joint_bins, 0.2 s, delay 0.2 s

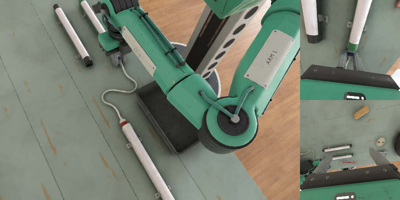R joints 100 34 -71 81 -85 115 -130, 644 -215 1137, 0 0 -100, 0 -100 0, 110. L joints 79 27 -90 115 79 -93 0, 465 60 836, -1 6 -100, -100 -3 0, 18. Torso joints 564. Camera 703 431 1464, -36 -29 -89, -84 52 17

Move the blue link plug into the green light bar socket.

128 128 128 128 128 128 128 255 128 127 128 128 128 128 128 0 128
